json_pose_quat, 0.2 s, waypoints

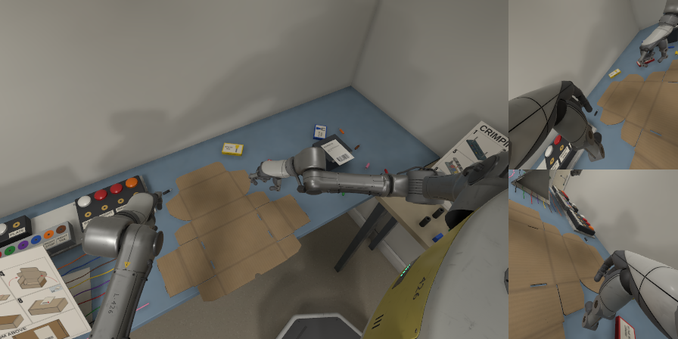R 589 -212 60, 18 9 -98, 87 45 21, 27, tips 15 21 123, 16 81 123, 7 47 80, -11 43 71. L 675 147 201, 9 -14 -99, -64 75 -17, 28, tips 15 -20 123, 17 -81 123, 6 -47 80, -11 -44 71. Base. Camera 224 261 927, 40 -46 -79, -74 -67 2
{"right": {"position": [0.589, -0.212, 0.060], "rotation": [0.055, 0.517, 0.850, 0.087], "gripper": 0.027, "thumb": [0.015, 0.021, 0.123], "index": [0.016, 0.081, 0.123], "middle": [0.007, 0.047, 0.080], "ring": [-0.011, 0.043, 0.071]}, "left": {"position": [0.675, 0.147, 0.201], "rotation": [0.019, -0.342, 0.936, -0.083], "gripper": 0.028, "thumb": [0.015, -0.020, 0.123], "index": [0.017, -0.081, 0.123], "middle": [0.006, -0.047, 0.080], "ring": [-0.011, -0.044, 0.071]}, "base": [0.000, 0.000, 0.000]}

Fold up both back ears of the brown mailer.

{"right": {"position": [0.589, -0.212, 0.053], "thumb": [0.014, 0.021, 0.123], "index": [0.017, 0.081, 0.123]}, "left": {"position": [0.682, 0.130, 0.151], "rotation": [0.024, -0.292, 0.952, -0.093], "thumb": [0.014, -0.020, 0.123], "index": [0.017, -0.082, 0.123], "ring": [-0.011, -0.044, 0.072]}}
